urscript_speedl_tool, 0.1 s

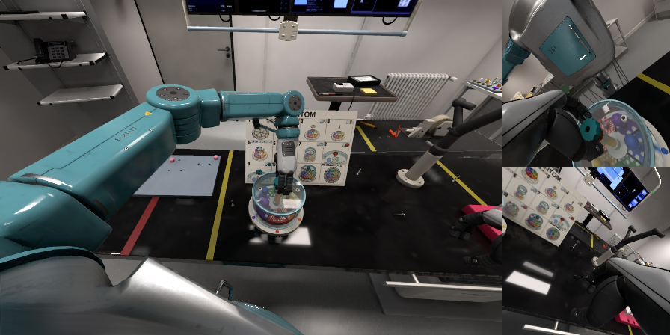R 442 361 128, -1 100 0, 39 0 92, 40, tips 15 19 125, 21 74 125, 4 75 125. L 90 398 331, 0 100 -1, -7 1 100, 45, tips 16 -17 125, 24 -77 125, 7 -76 125. Base. Head 23 45. Camera 561, 0 71 70, 100 0 0

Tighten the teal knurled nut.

speedl(in_tool([0.000, 0.000, 0.000, 0.00, 0.00, 0.00]), a=5) # right
rq_move(148) # right
set_thumb([0.000, 0.000, 0.000]) # right
set_index([0.000, 0.000, 0.000]) # right
set_middle([0.000, 0.000, 0.000]) # right
speedl(in_tool([0.003, 0.001, 0.000, -0.01, -0.01, -1.99]), a=5) # left
rq_move(138) # left
set_thumb([0.000, 0.000, 0.000]) # left
set_index([0.000, 0.000, 0.000]) # left
set_middle([0.000, 0.000, 0.000]) # left
set_base([0.000, 0.000, 0.00])
set_head([0.00, 0.00])
